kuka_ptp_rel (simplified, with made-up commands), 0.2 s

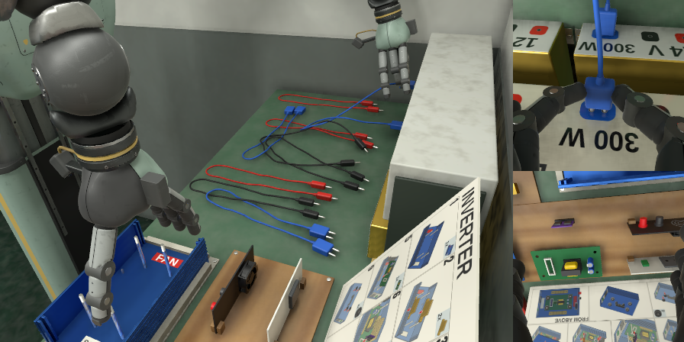R joints 123 50 -124 116 -74 15 62, 474 -281 215, 0 0 -100, 0 100 0, 126, tips 0 -75 145, 23 74 147, 0 74 147, -23 74 147. L joints 79 59 -76 68 -71 -5 4, 664 478 156, 34 -8 -94, 6 100 -6, 20, tips 0 20 144, 23 -77 145, 0 -17 145, -23 -78 145. Torso joints 780. Base. Camera 759 -522 567, -38 73 -57, 91 42 -7

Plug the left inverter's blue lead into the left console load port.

L: PTP_REL {A1 0.02, A2 -0.10, A3 -0.01, A4 -0.12, A5 0.00, A6 -0.01, A7 -0.02}
L: GRIP(4.6)
L: SET_thumb({thumb_x 0.0, thumb_y -7.1, thumb_z -5.1})
L: SET_middle({middle_x 0.0, middle_y 9.2, middle_z -9.2})
